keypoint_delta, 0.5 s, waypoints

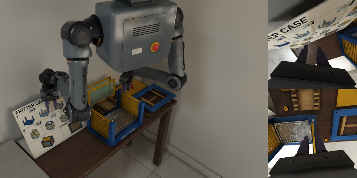R 19 975 1403, 0 100 0, 57 0 82, 26. L -401 947 1138, 0 100 0, 97 0 25, 32. Base. Camera 1195, 4 57 82, 100 -7 0

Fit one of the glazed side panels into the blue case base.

R393481547534499490468500506 L499499500500501501500501501 B500500500
